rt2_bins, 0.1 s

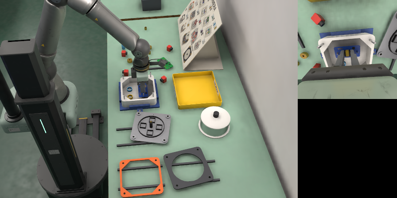R -31 -426 844, 0 0 -100, -100 -1 0, 19. Base. Camera -1079 -398 1912, 67 -3 -74, -8 -100 -3

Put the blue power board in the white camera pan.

0 128 128 126 128 128 128 255 128 128 128
